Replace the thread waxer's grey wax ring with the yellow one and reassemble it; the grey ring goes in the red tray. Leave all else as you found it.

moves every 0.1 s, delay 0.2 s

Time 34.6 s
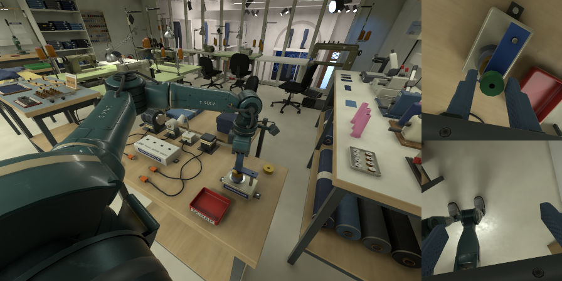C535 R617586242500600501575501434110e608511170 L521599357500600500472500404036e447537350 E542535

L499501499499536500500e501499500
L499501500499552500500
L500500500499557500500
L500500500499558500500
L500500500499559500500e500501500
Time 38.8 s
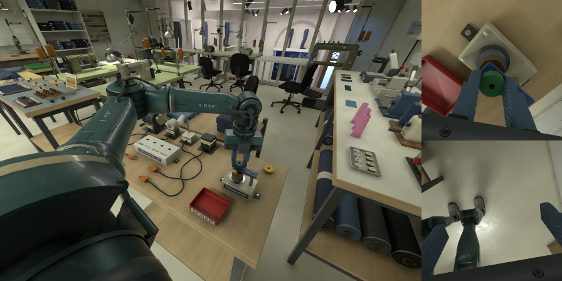C535 R617586242500600501575501434110e608511170 L521600357500600500600500508027e447540350 E542535

L501498499501441501500e502497500
L501498499501441500500
L501498500501441500500
L501498500501442500500e502497500
L501498500501441500500
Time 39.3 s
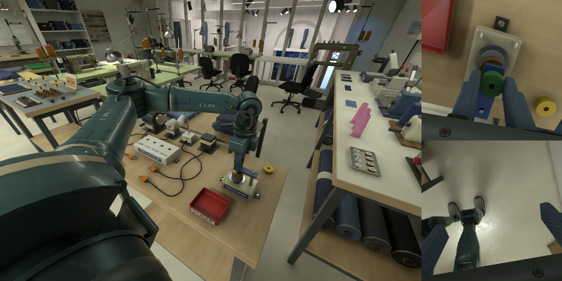C535 R617586242500600501575501434110e608511170 L521600357500600500538500592027e447539350 E542535

L501498500502441500500
L501498500502442501500e502497500
L500498500501442501500
L500498500501442501500
L501498500502442501500e502496500
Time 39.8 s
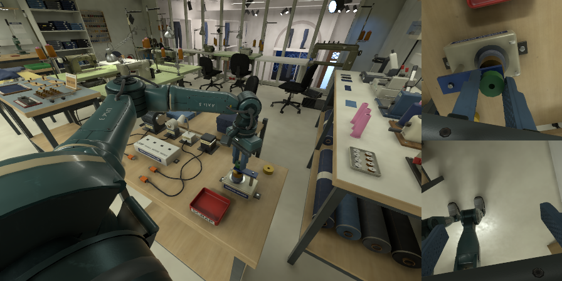C535 R617586242500600501575501434110e608511170 L521600357500600499436501577027e447539350 E542535

L501498500502441501500
L501497499501442501500
L501497499501442501500e501495499
L500498500501441501500
L500499500501441501500
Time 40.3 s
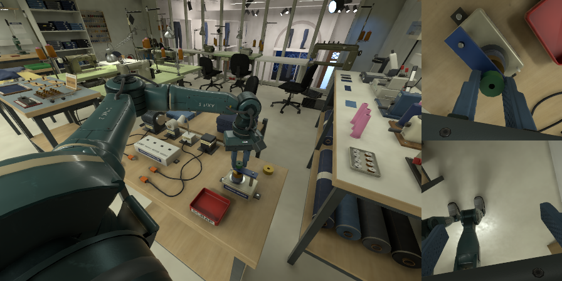C535 R617587242500600501575501434110e608511170 L521600357501600500402501479027e447538350 E542535

L500499500500442500500
L500500500500455500500
L500501500500477500500
hold
hold
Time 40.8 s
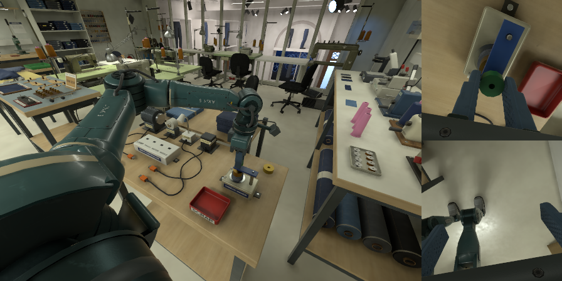C535 R617585242500600501575501434110e608511170 L521598357500600500467500406027e447536350 E542535

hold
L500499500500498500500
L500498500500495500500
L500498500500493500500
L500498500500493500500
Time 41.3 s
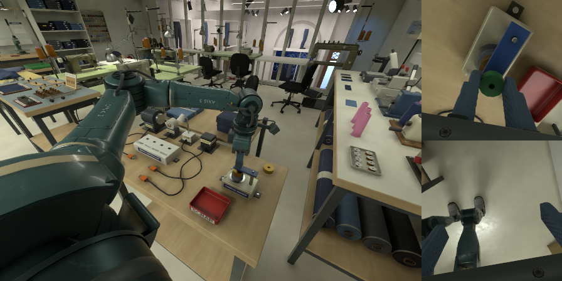C535 R617585242500600501575501434110e608511170 L521598357500600500474500404027e447536350 E542535

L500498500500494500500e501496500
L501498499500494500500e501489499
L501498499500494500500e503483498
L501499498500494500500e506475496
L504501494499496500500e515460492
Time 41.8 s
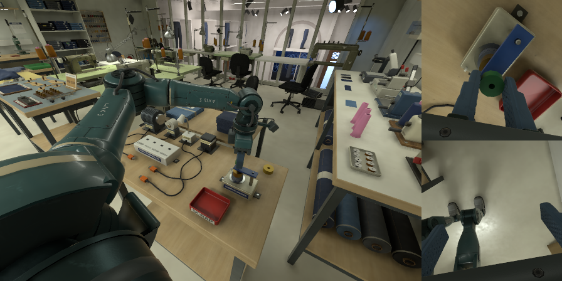C535 R617586242500600501575501434110e608511170 L521598356500600500486500401027e447534349 E542535

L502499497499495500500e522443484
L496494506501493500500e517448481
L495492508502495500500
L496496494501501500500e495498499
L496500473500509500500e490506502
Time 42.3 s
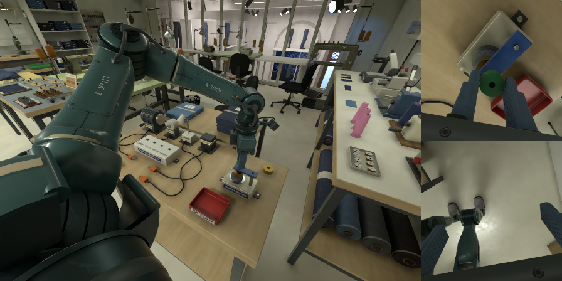C535 R617586242500600501575501434110e608511170 L521597357500600500497500400027e454511343 E542535

L495506458500515500500e495499499
L495516452500518500500e508489495
L496527453499519500500e521487494
L496538460499519501500e530493496
L497544470499519500500
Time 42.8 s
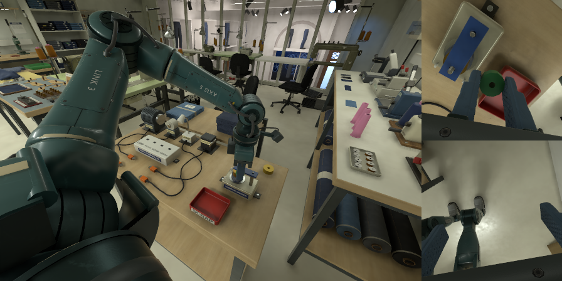C535 R617586242500600501575501434110e608511170 L520599341500600501479501402027e454509342 E542535

L498547480499518500500e525522509
L498539490500513500500e518525510
L499524497500507500500
L501511500
L500506501
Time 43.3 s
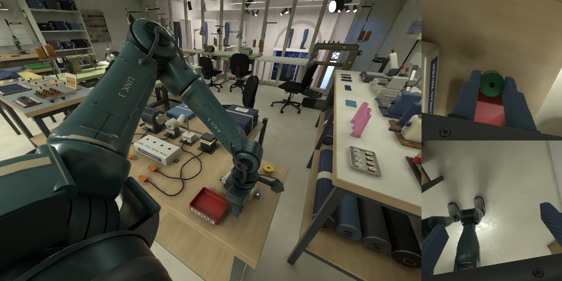C535 R617586242500600501575501434110e608511170 L518621326499600500449499414027e468514344 E542535

L500504501
hold
hold
L500500500500500500510
L500500500500500500509
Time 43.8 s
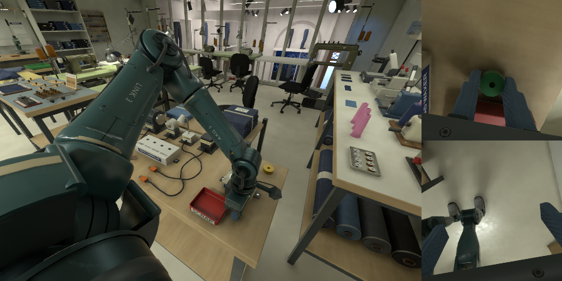C535 R617586242500600501575501434110e608511170 L518625327499600499447499415027e469517345 E542535

hold
hold
L500496500
L500488499
L501477501500499499500e481497501
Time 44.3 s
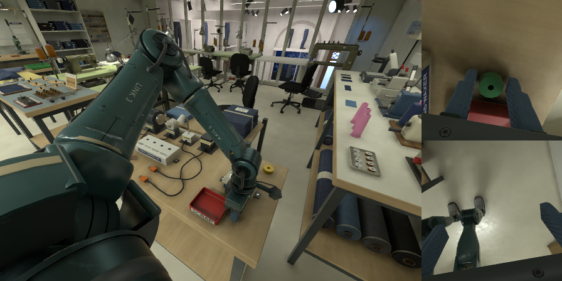C535 R617586242500600501575501434110e608511170 L518625327499600499447499415036e469517345 E542535

L502467505e468504504
L503462513500500500500e465509505
L504462522e468515505
L506465530e476514504
L507470535
